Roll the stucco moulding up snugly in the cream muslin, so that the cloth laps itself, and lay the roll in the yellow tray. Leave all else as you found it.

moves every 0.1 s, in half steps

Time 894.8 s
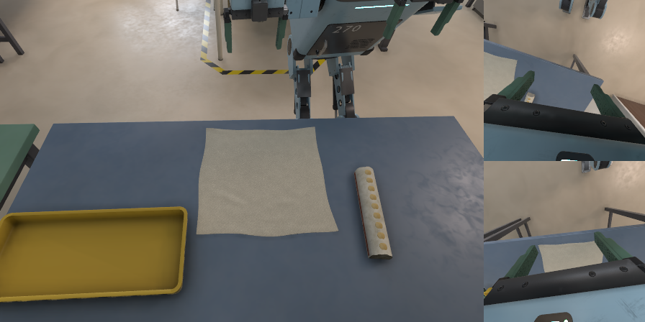C554 R508593402500600501599500514110e466556464 L598583401500600500599500514110e669546427

hold
B501499500
B503496498
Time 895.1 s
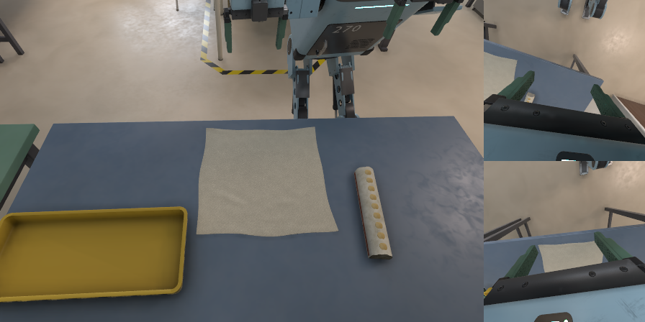C554 R507593402500600501599500514110e466556464 L598583401500600500599500514110e668546427

B506491496
B510486495
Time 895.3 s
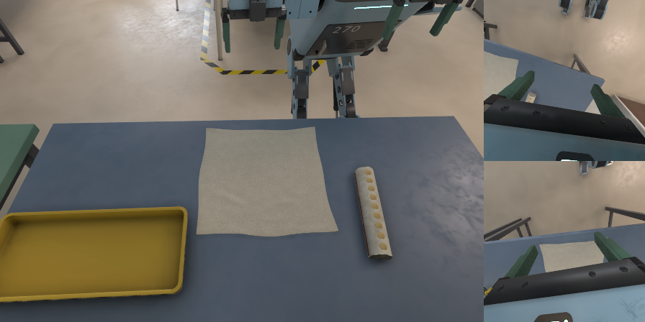C554 R506593402499600500599500514110e464556463 L597583401500600500599500514110e667546426

B513482494
B515478492
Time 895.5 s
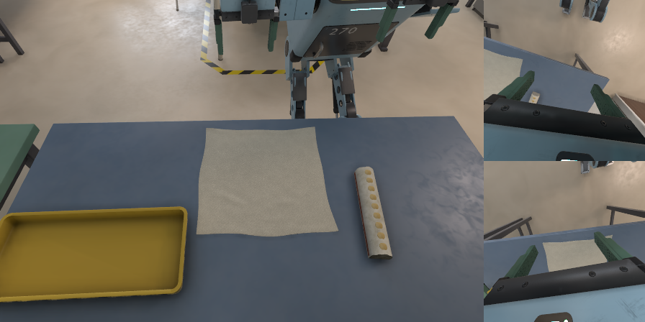C554 R502593399500600500599500513110e460556461 L593583398500600500599500513110e662546422

B518474491
B520471490
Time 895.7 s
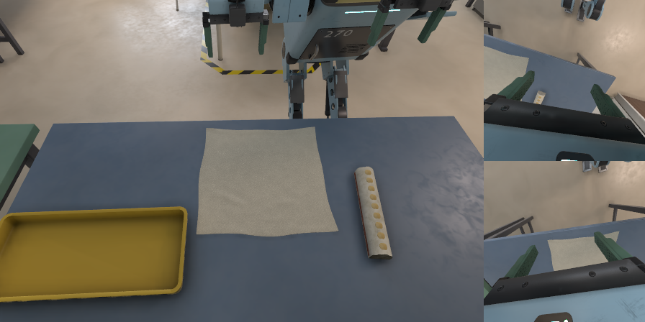C554 R495593396499600500599500512110e455556458 L586583392500600500599500512110e656546416

B522469489
B523467488
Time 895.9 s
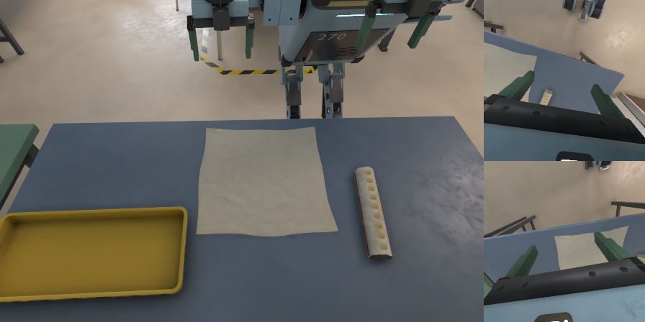C554 R487593391500600501599500510110e448556455 L577583387500600500600500510110e649546410

B525465487
B526463486
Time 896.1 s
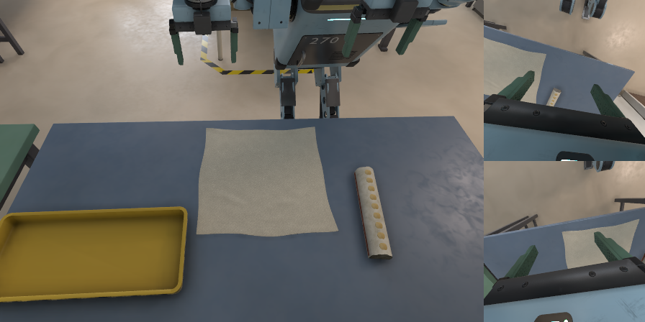C554 R478593387500600500600500508110e440556452 L569583381500600500600500508110e640546402

B526462486
B526462487
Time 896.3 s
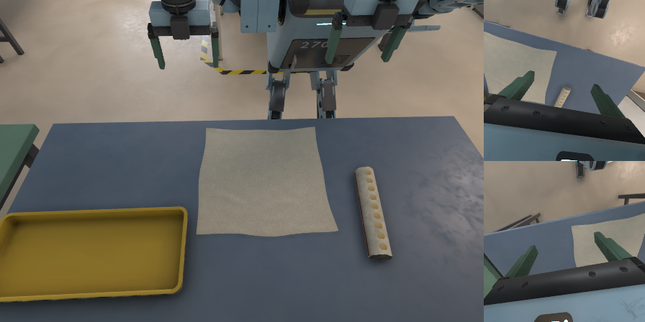C554 R468593383500600501600500506110e431556448 L558583374500600500600500506110e630546394

B526463487
B525464487
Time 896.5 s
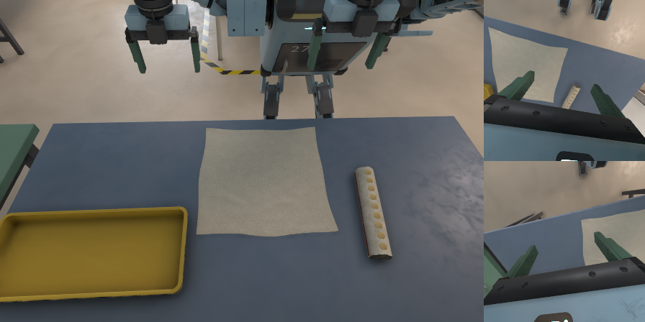C554 R458593379500600501600500504110e423556444 L548583368500600500600500504110e621546387

B524465487
B523467488
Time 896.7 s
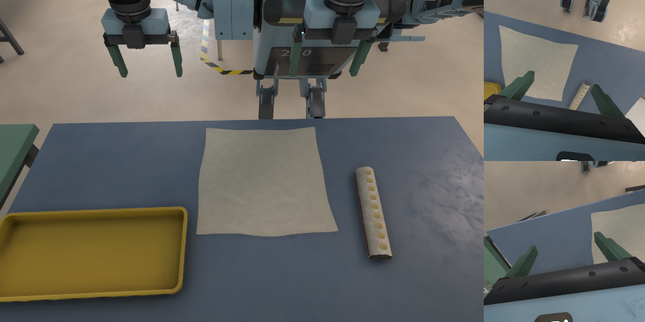C554 R451593376500600501600500502110e415556442 L541583364500600500600500502110e611546380

B521470489
B519473490
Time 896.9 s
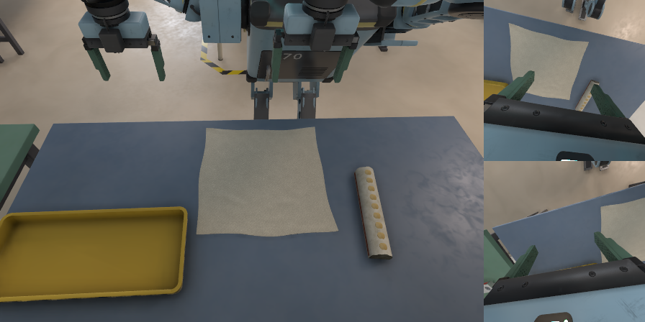C554 R440593372500600501600500500110e408556439 L530583358501600500600499500110e603546374

B517477491
B514480493
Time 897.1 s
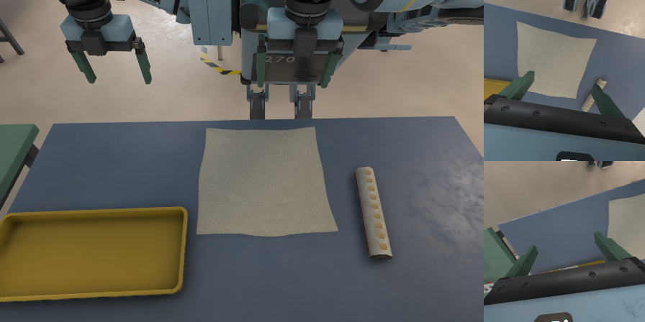C554 R433593369500600501600500499110e402556437 L523583355501600500600499499110e596546370

B511484494
B508488496
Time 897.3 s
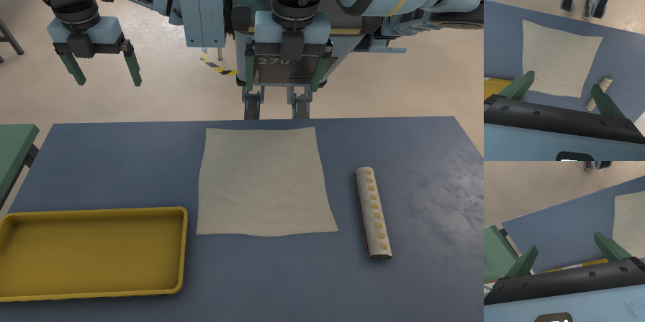C554 R429593368500600501600500498110e398556436 L518583352501600500600499498110e592546366

B505493497
hold
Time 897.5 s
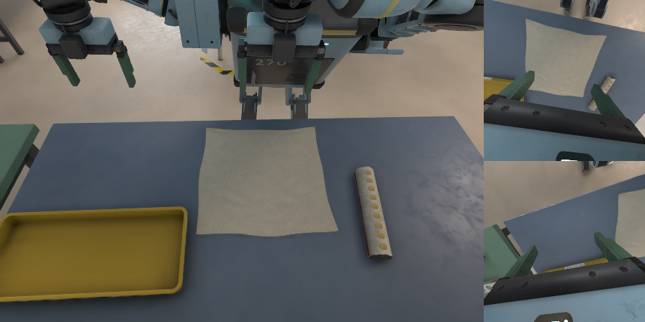C554 R426593367500600501600500497110e396556435 L516583351501600500600499497110e590546365

hold
hold
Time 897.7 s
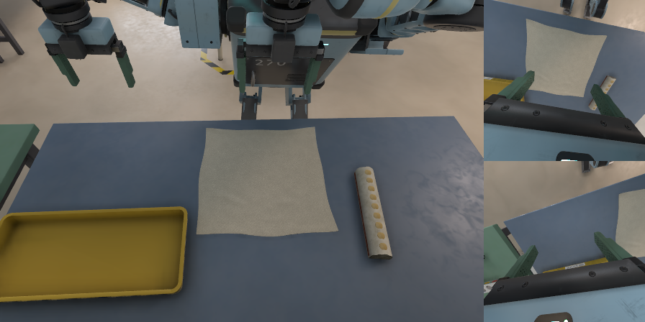C554 R427593367500600501600500497110e396556435 L516583351501600500600499497110e590546365

hold
hold
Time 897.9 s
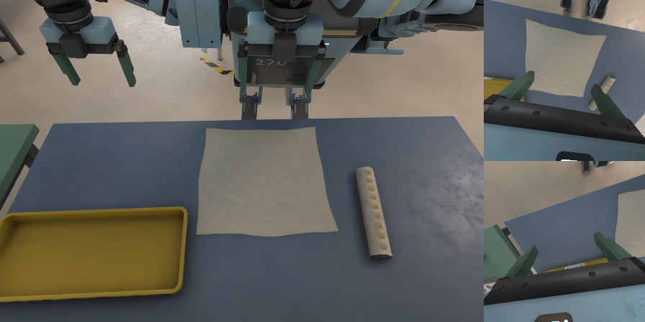C554 R427593368500600501600500497110e396556435 L516583352500600500600500497110e590546365

L513510493
L530522488500502500493
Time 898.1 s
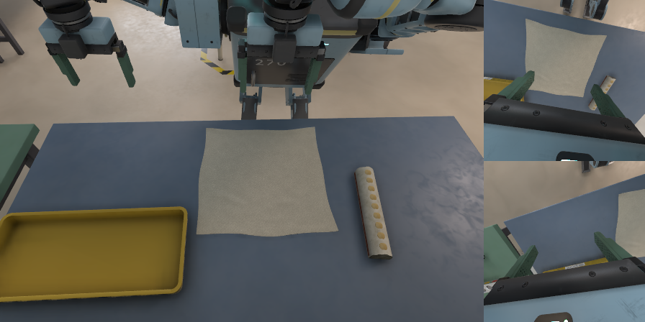C554 R427593367500600501600500497110e396556435 L516583351500600500600500497110e591547365

L551536475
L567548468500502500493
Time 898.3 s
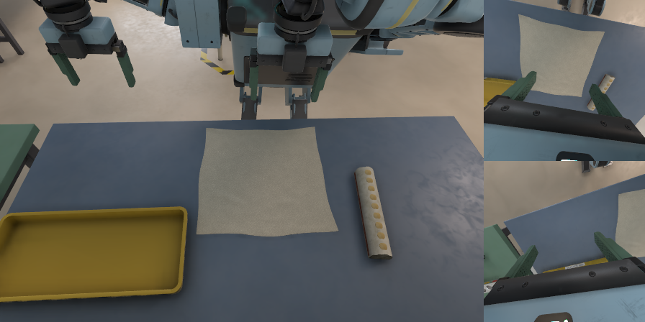C554 R427593367500600501600500497110e396556435 L522587349500600500600500496103e596549363

L575556463500502500500
L578558463500502500495e577534490
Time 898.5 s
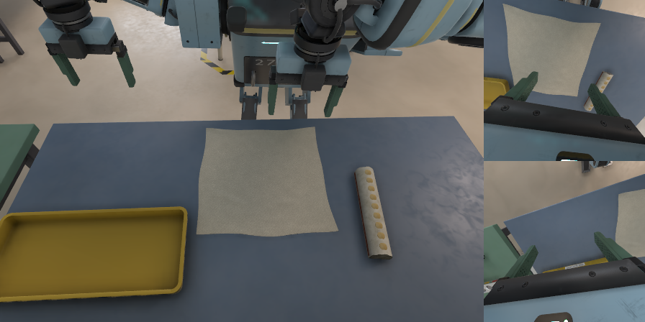C554 R427593367500600501600500497110e396556435 L528592346500600500600500496098e604553361

L578558463500502500500e578532497
L580558464500504500494
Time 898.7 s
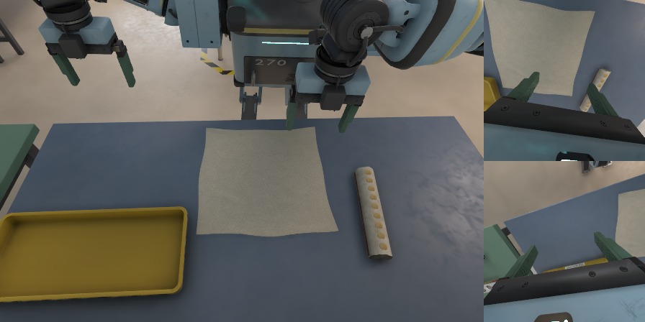C554 R427593367500600501600500497110e396556435 L537598341500600500600500495093e613557360

L580558464
L580558461501502499495
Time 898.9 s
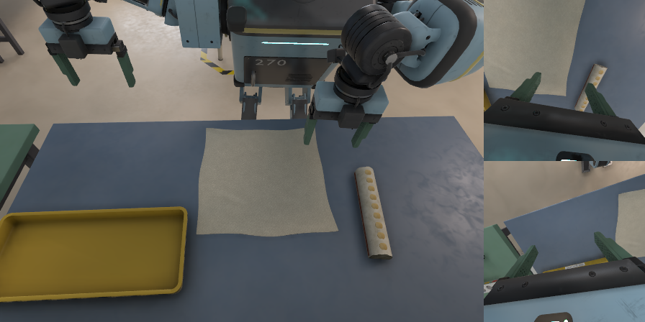C554 R427593367500600501600500497110e396556435 L548606337500600500600500493087e621562360

L578556463500502500500
L578558463500502500495e559536512
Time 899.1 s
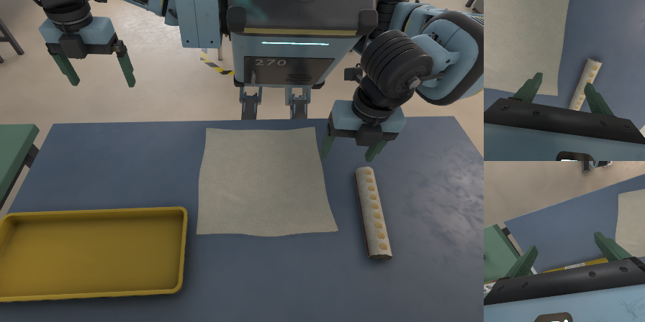C554 R427593367500600501600500497110e396556435 L556612332500600500600500492082e628566361

L577558464499504499500e554530515
L571556467e548530515
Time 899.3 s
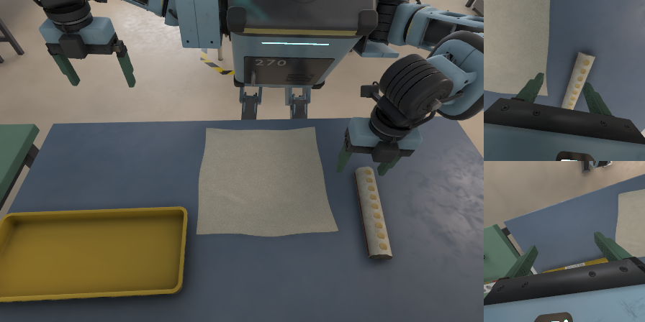C554 R427593367500600501600500497110e396556435 L565619328500600500600500491077e634570363

L554544475
L534532483
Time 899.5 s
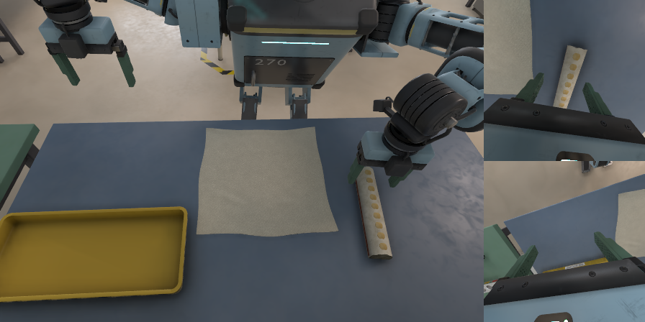C554 R427593367500600501600500497110e396556435 L571624326500600500600500491077e638573364

L516514490
L504504499500500500500
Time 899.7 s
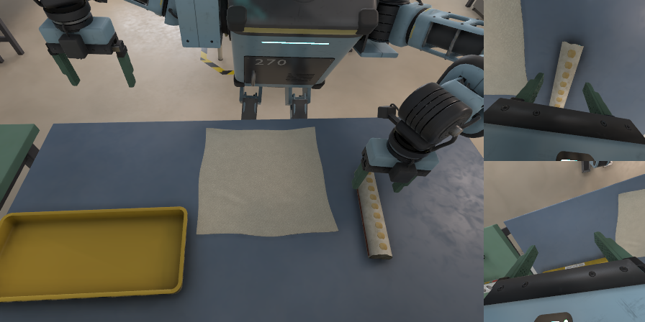C554 R427593367500600501600500497110e396556435 L573626324500600500600500491077e639574365

hold
hold
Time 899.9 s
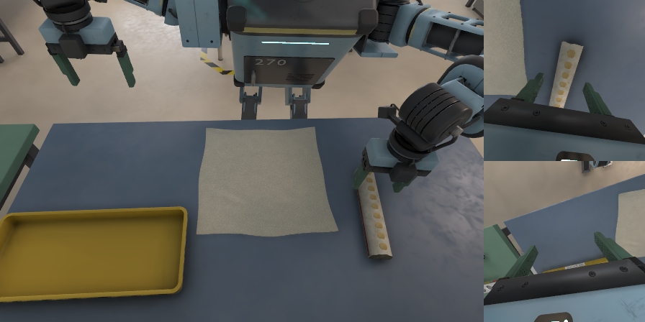C554 R427593367500600501600500497110e396556435 L573626325500600500600500490077e639574365

L499508487
L499520473500500500486
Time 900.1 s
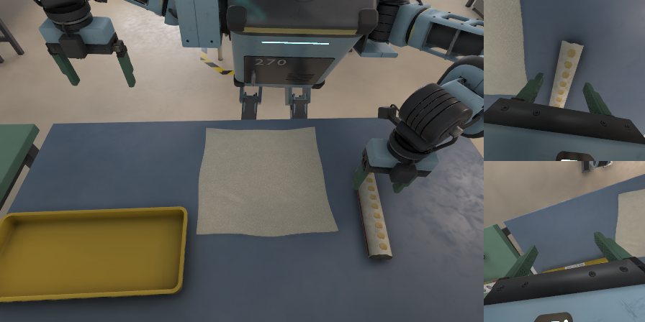C554 R427593367500600501600500497110e396556435 L573627324500600500600500490077e639575364

L498534463
L498544460
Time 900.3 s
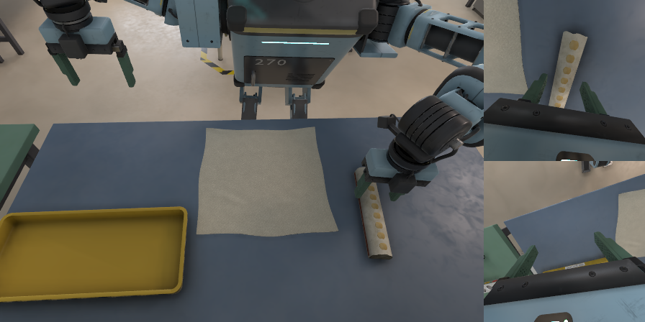C554 R427593367500600501600500497110e396556435 L573630320500600500600500490063e637577363

L498540472500502500500
L500526486
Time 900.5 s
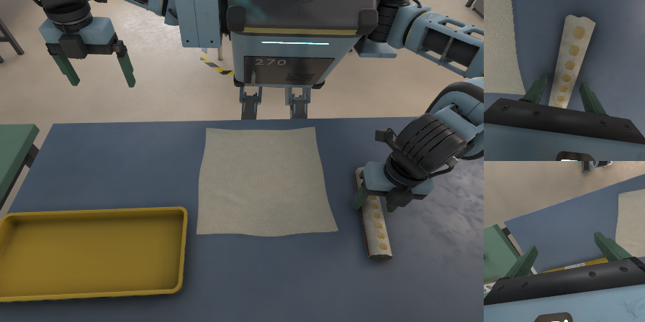C554 R427593367500600501600500497110e396556435 L573635316500600501599500490063e635579361

L500512494
hold
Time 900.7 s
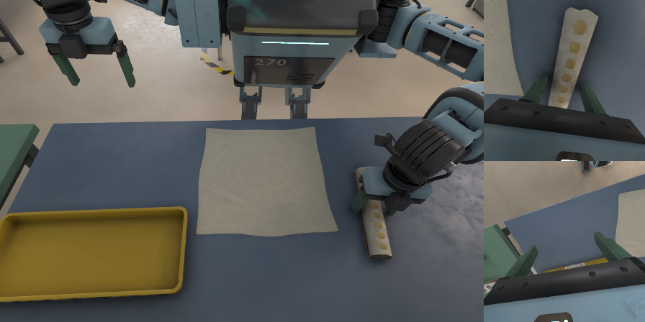C554 R427593367500600501600500497110e396556435 L573636316500600500599500490063e635580361

hold
hold
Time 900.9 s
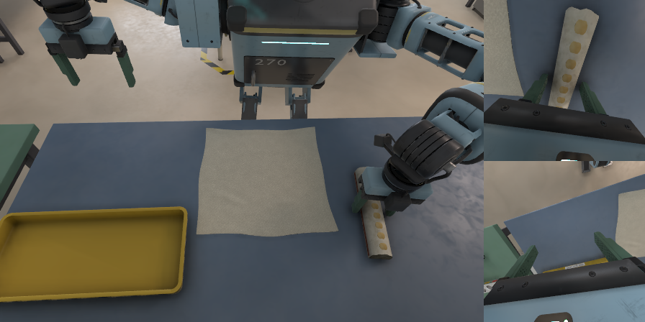C554 R427593367500600501600500497110e396556435 L573636315500600500599500490063e635580361

L500500500500500500468
hold
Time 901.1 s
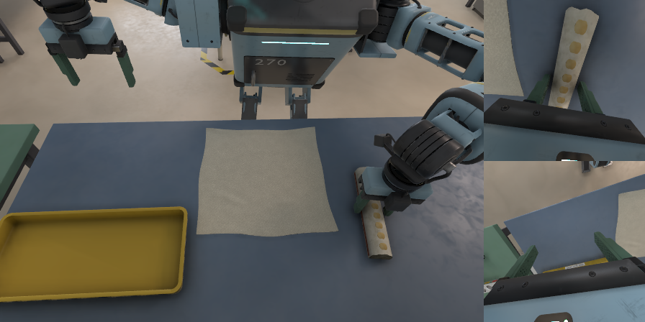C554 R427593367500600501600500497110e396556435 L573636315500600500599500490047e635580361

hold
hold
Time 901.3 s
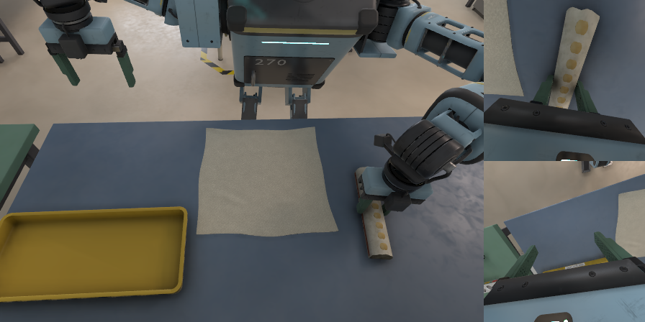C554 R427593367500600501600500497110e396556435 L573636315500600500599500490042e635580361

hold
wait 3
L499486501
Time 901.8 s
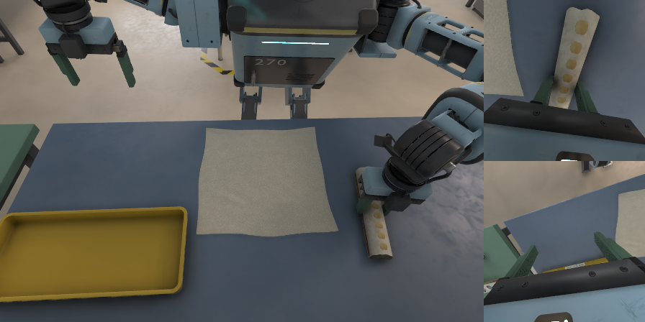C554 R427593367500600501600500497110e396556435 L573636315500600500599500490042e635580361

Re500502500 L494470503500502500500e496478501
L487448504500508500500
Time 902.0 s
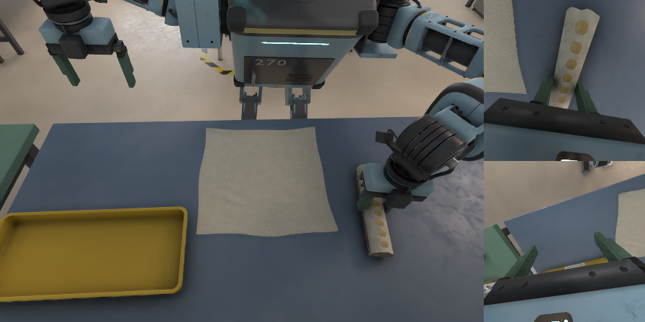C554 R427593367500600501600500497110e396556435 L572634316500600500599500489042e635578361

L480436505500514500500
L470448507500520500500
